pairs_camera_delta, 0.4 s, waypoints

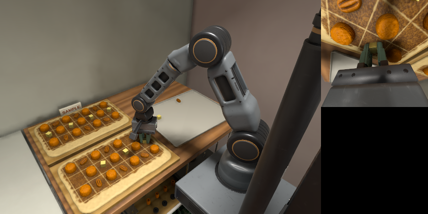R -65 134 928, 0 83 56, -98 -10 14, 17. Base. Camera 670, 1 -83 -56

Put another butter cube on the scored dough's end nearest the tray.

position x=+0 y=-6 z=-4 rotation rx=+0.1 ry=-0.1 rz=+0.6 grip=+17 | base forward=+0 left=+0 turn_left=+0.0
